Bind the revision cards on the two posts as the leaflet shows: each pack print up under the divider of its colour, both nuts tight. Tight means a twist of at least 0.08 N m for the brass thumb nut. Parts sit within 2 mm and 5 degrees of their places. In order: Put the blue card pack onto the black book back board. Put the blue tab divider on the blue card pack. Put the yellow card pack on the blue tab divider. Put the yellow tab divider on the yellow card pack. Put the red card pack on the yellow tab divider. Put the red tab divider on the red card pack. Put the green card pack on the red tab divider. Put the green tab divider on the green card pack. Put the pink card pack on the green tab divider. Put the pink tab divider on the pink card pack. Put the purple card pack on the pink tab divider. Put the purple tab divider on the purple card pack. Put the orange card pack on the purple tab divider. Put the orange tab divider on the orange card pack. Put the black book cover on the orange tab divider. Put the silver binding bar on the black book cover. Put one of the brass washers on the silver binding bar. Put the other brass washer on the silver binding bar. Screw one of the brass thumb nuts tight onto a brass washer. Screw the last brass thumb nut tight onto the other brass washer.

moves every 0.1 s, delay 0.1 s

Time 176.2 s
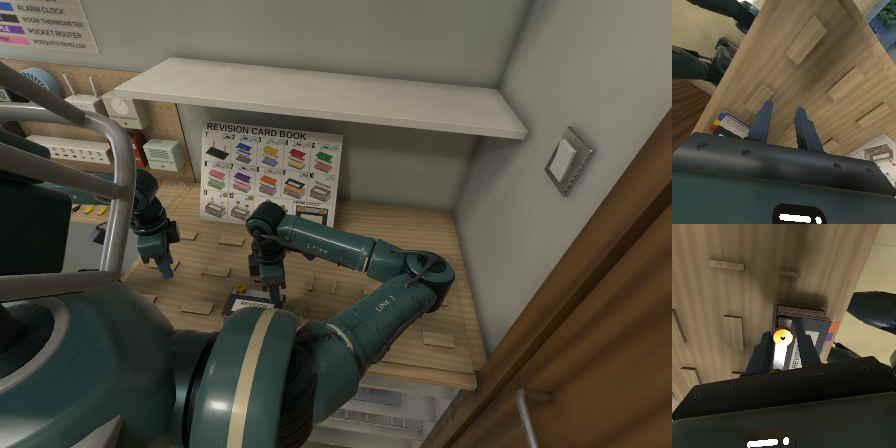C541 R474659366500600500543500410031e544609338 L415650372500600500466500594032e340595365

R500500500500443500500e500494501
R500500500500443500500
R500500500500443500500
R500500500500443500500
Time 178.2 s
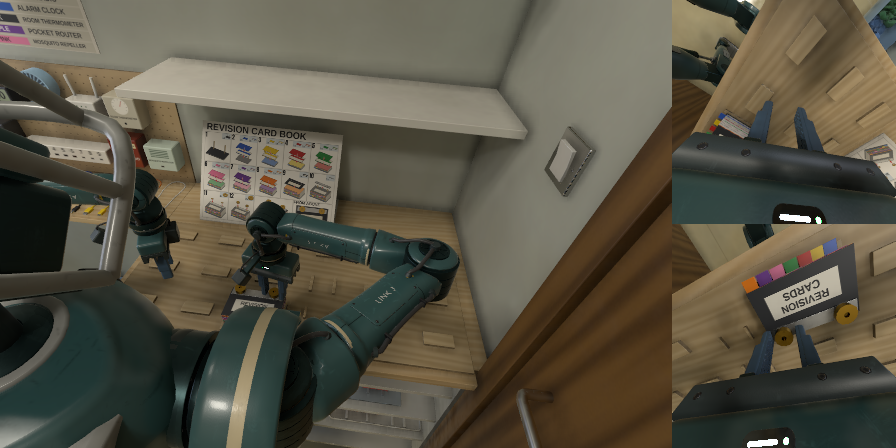C541 R475659366500600500400500508031e545602339 L415650372500600500466500594032e340595365

R500500500500443500500
R500500500500446500500
R500500500500466500500
R500500500500487500500
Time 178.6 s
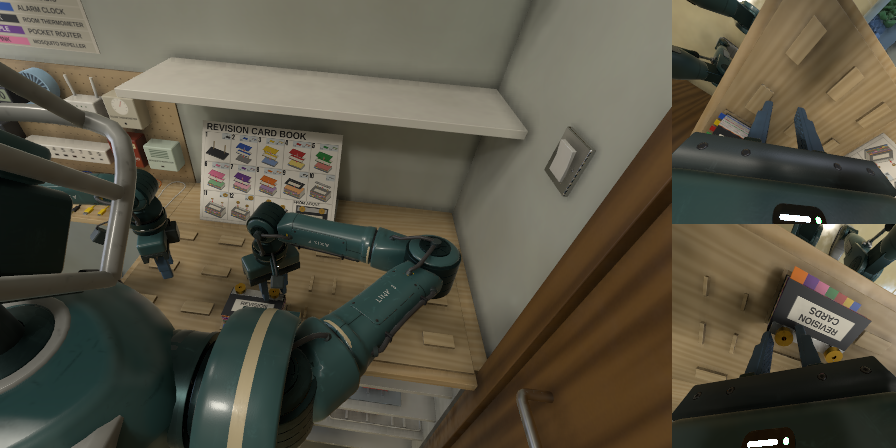C541 R474659366500600500419500441031e545601339 L415650372500600500466500594032e340595365

hold
R500500500500500500488
hold
hold
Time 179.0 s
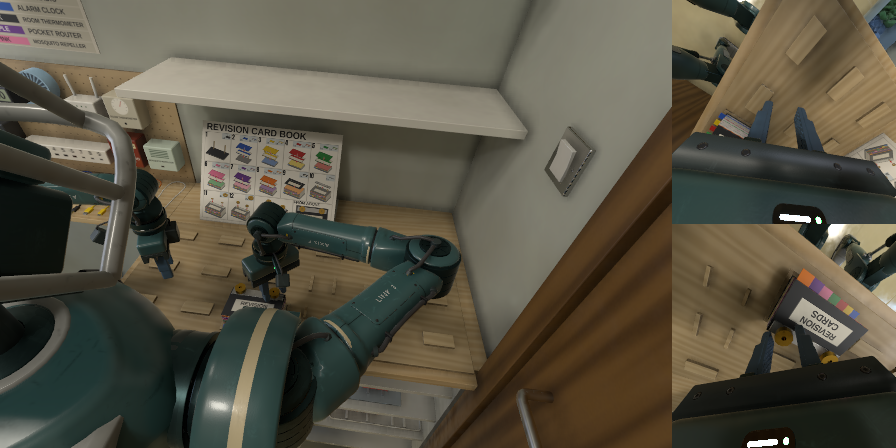C541 R475659366500600500420500440024e545601339 L415650372500600500466500594032e340595365

hold
R500500500500504500500
R500500500500524500493
R500500500500545500504
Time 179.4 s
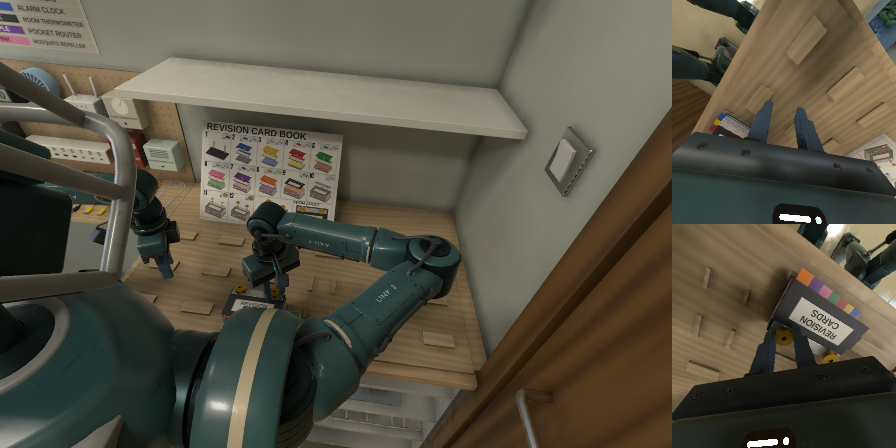C541 R474659366500600500409500459024e545601339 L415650372500600500466500594032e340595365

R500500500500555500500
R500500500500557500500e498501501
R500500500500557500500
R500500500500557500500
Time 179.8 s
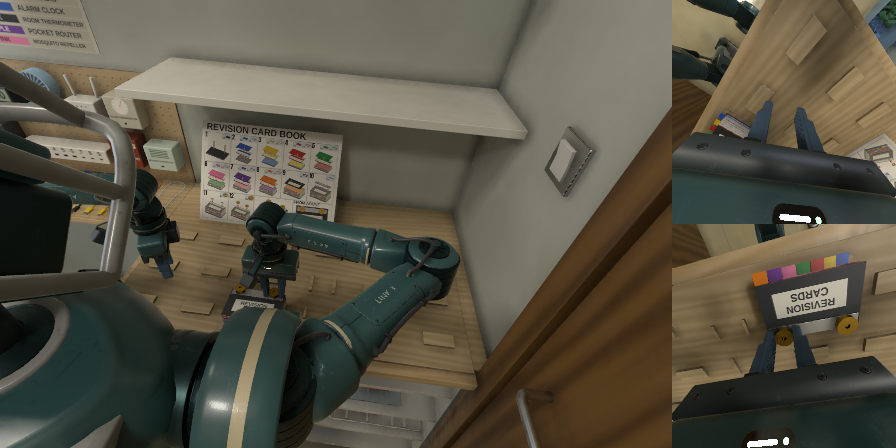C541 R474659366500600501405500530024e545602339 L415650372500600500466500594032e340595365

R500500500500557500500
R500500500500557500500
R500500500500558500500e500501500
R501500500500558500500
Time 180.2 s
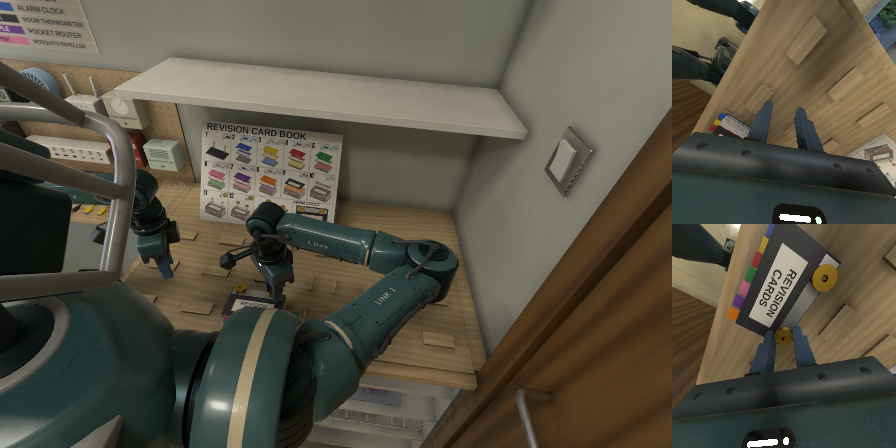C541 R474659366500600500459500591024e545604339 L415650372500600500466500594032e340595365

R501500500500557500500
R501500499500557500500
R501500499500558500500
R501500499500558500500e501501499
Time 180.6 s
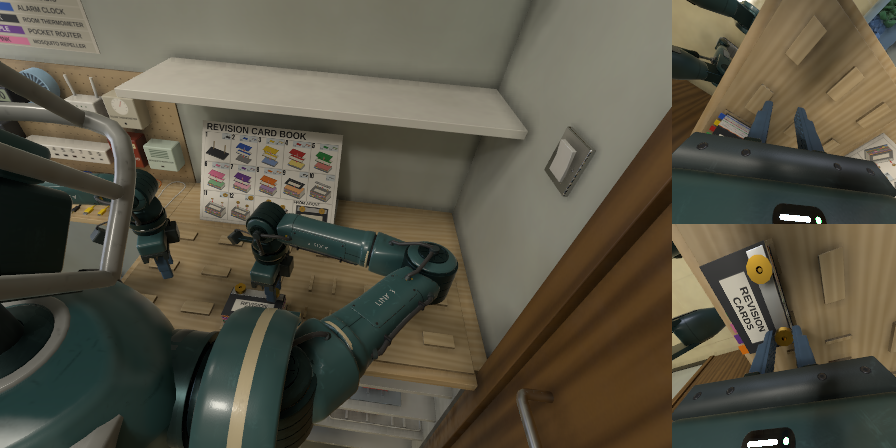C541 R474659366500600501540499592024e545605339 L415650373500600500466500594032e340595365

R500500499499558500500
R500500499499557500500
R500500499500557500500
R500500499500557500500
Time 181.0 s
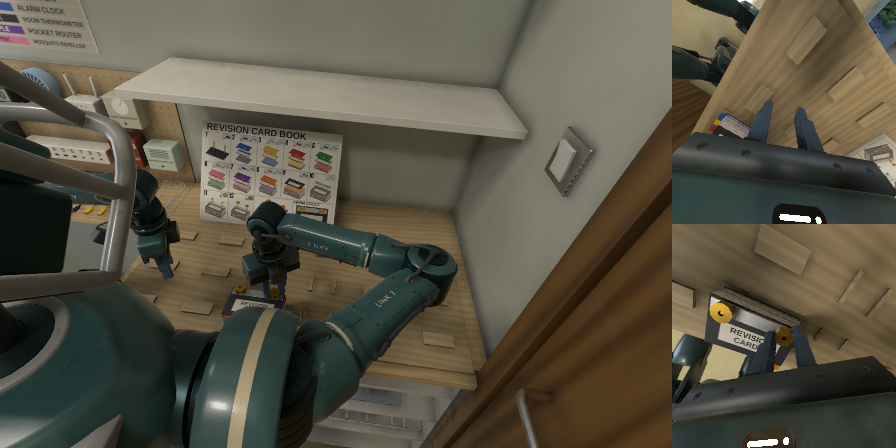C541 R474659366500600501595500532024e545606339 L415650373500600500466500594032e340595365

R500500499499557500500
R500500499499558500500e500501500
R500500500500558500500
R500500500500558500500
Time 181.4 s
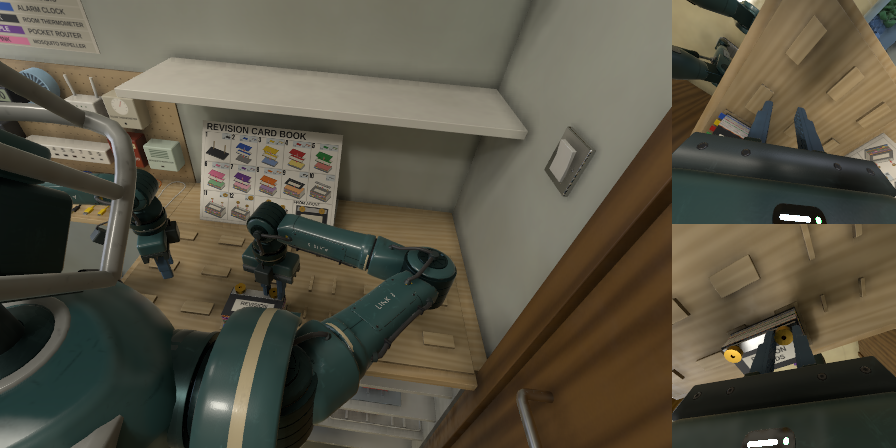C541 R474659366500600500587500450023e544608338 L415650372500600500466500594032e340595365

R500500500500557500500
R500500500500557499500
R500500500500557499500
R500500499500554500500
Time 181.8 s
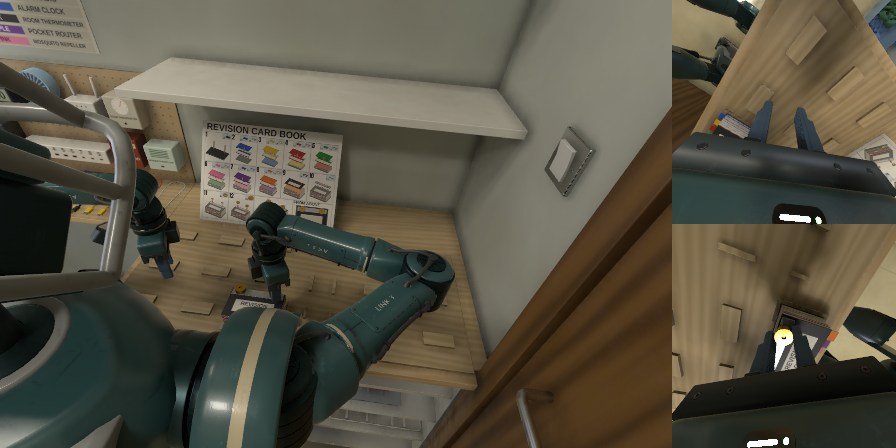C541 R474659366500600501522500402023e544610338 L415650372500600500466500594032e340595365

R500500499500535500500e502499499
hold
hold
hold
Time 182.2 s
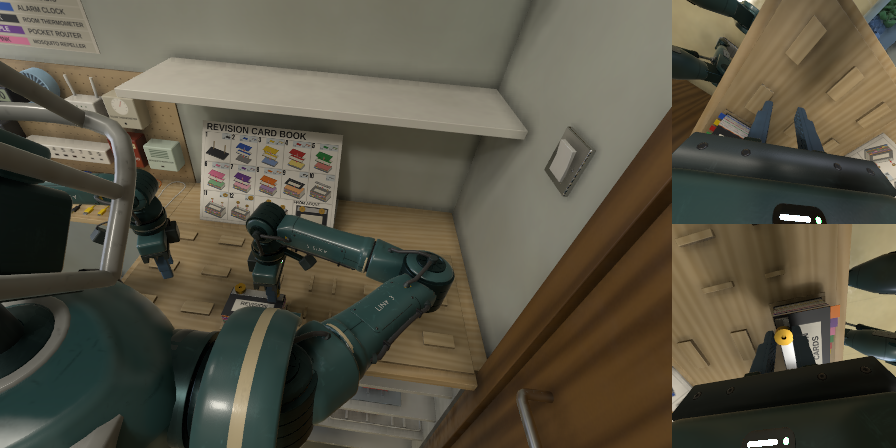C541 R474659366500600501491501400023e544610338 L415650373500600500466500594032e340595365

R500500499499500500510
R500500499499500500508
hold
hold
R500500500500487500500
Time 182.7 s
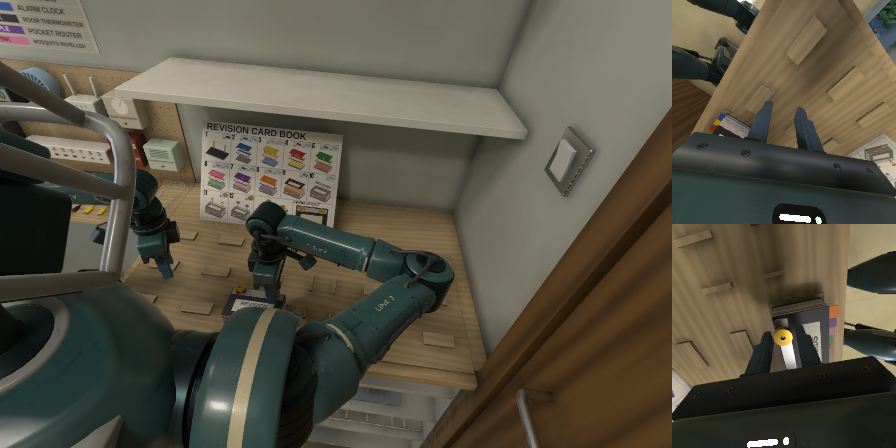C541 R474659366500600500491500400031e544610338 L415650372500600500466500594032e340595365

R500500500500465500500
R500500500500449500500
R500500500500443500500
R500500501500442501500
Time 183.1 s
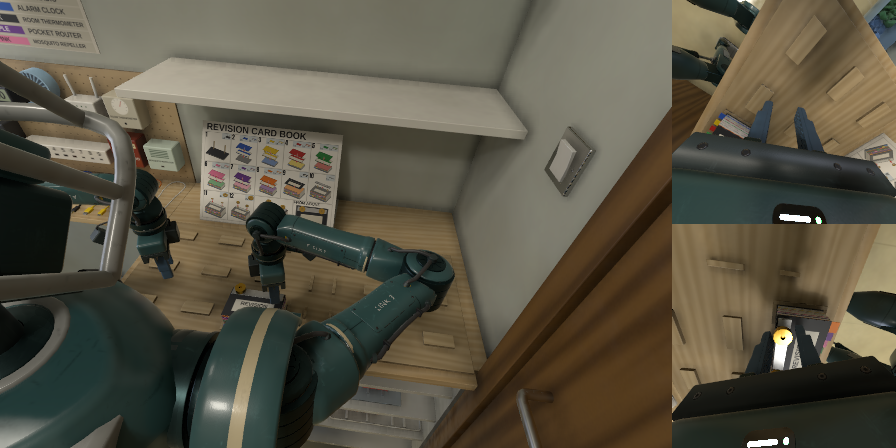C541 R474659366501600500552500414031e544609339 L415650372500600500466500594032e340595365

R500500501500442501500
R500500500500443500500e502495500
R500500500501443500500
R500500500500442500500
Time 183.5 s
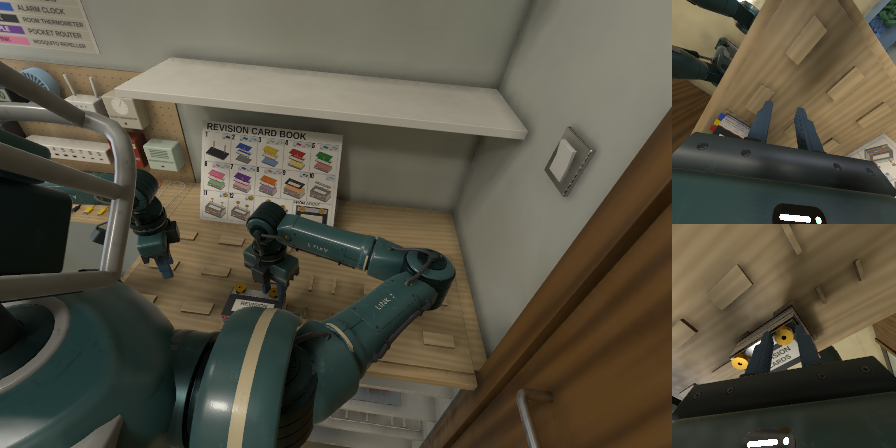C541 R474659366500600500596500471031e544607339 L415650372500600500466500594032e340595365

R501500500500442500500
R500500500500443500500e500494501
R500500500500443500500
R500500500500443500500
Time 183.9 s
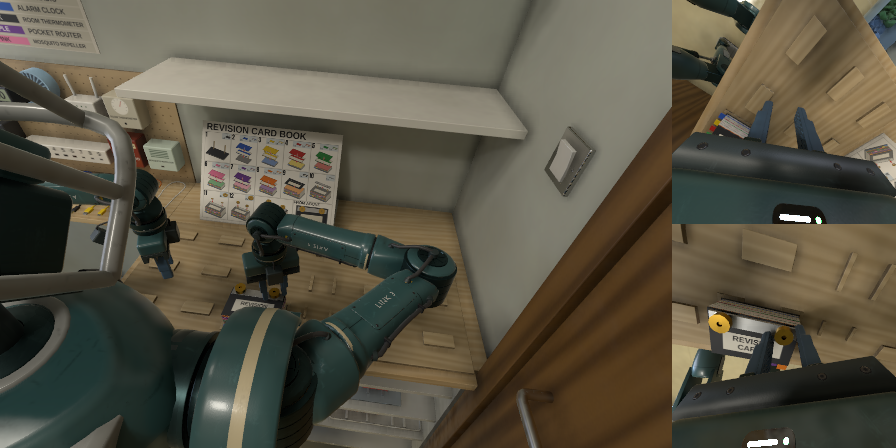C541 R474659366501600500579499561031e544605339 L415650372500600500466500594032e340595365

R500500500500443500500
R500500500500443500500
R500500500499442500500
R500500500499442500500e500494501
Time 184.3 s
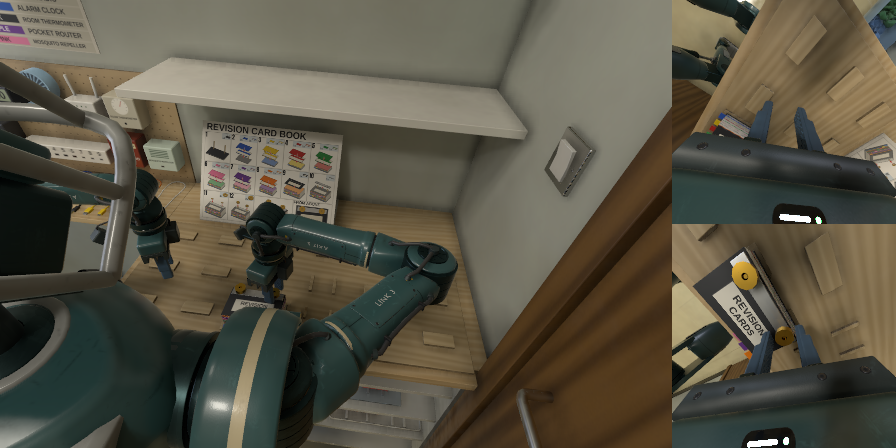C541 R474659366501600501518499598031e544605339 L415650372500600500466500594032e340595365

R500500500500443501500
R500499500500443501500
R500500500500442500500
R500500500500443500500
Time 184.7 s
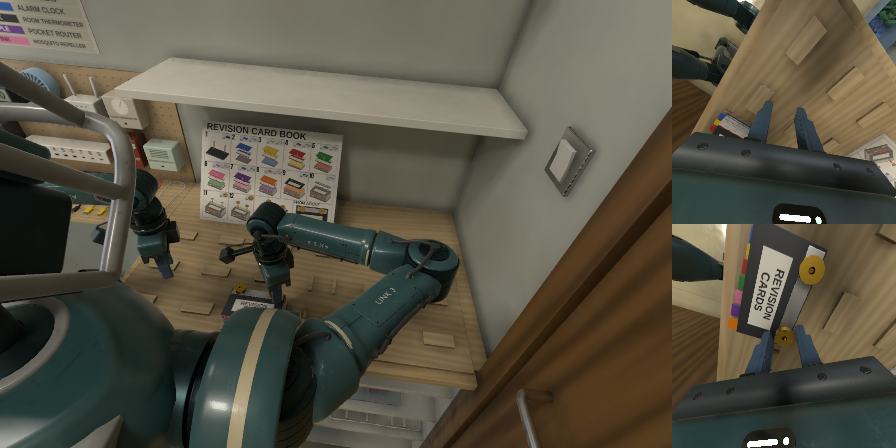C541 R474659366500600500439500579031e545603339 L415650372500600500466500594032e340595365

R500500500500443500500
R500500500500442500500e499496501
R500500500500443500500
R500500500500443500500
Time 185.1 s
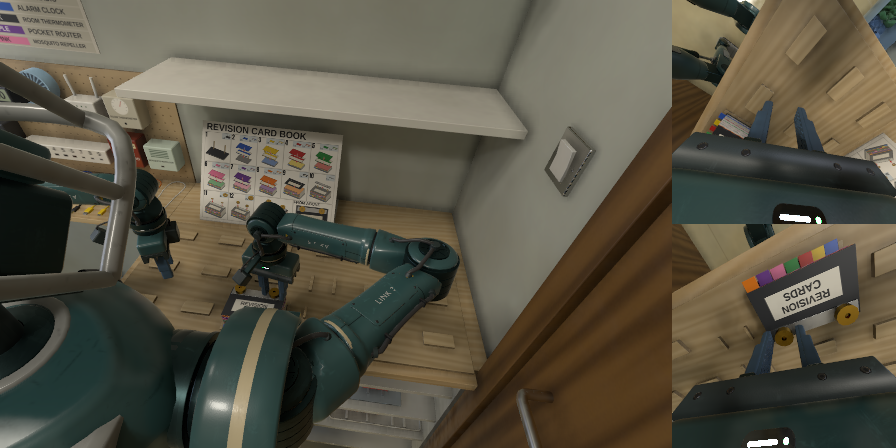C541 R474659366500600500400500508031e545602339 L415650372500600500466500594032e340595365

R500500500500443500500
R500500500500455500500
R500500500500477500500
hold
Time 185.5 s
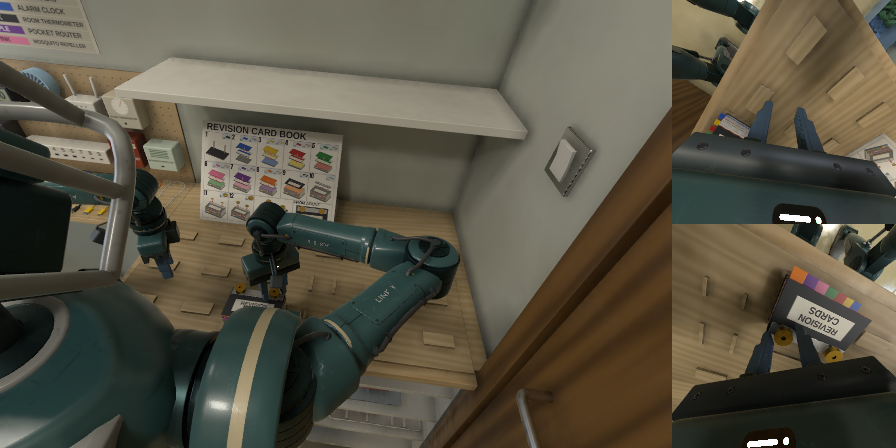C541 R474659366500600500419500441031e545602339 L415650372500600500466500594032e340595365

hold
R500500500500500500488
hold
hold
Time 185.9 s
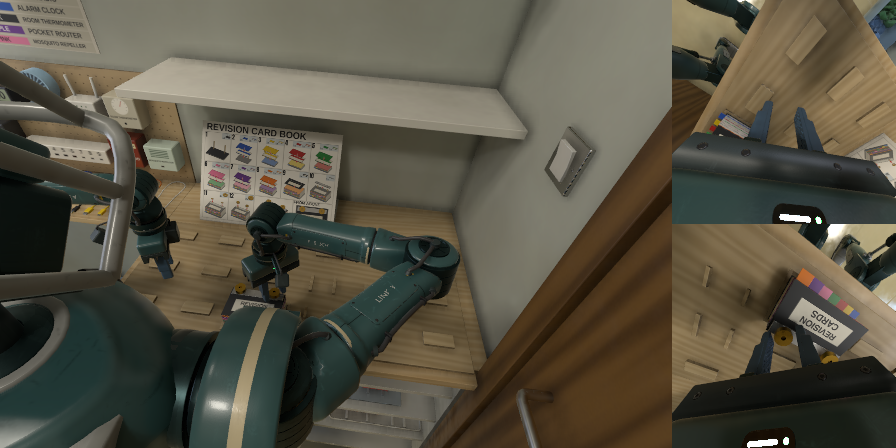C541 R474659366500600500420500440025e545602339 L415650372500600500466500594032e340595365

hold
R500500500500513500500e499496501
R500500500500535500493
R500500500500551500504
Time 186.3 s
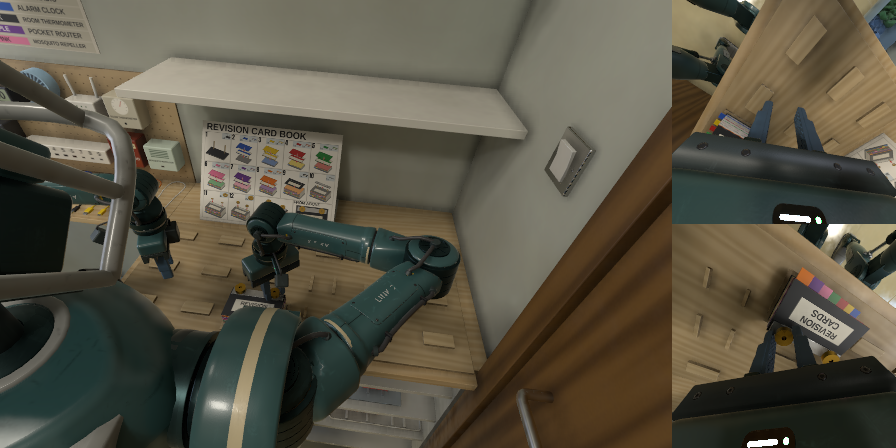C541 R474659366500600500413500451024e545601339 L415650372500600500466500594032e340595365

R500500500500556500500
R500500500500558500500
R500500500500558500500
R500500500500557500500
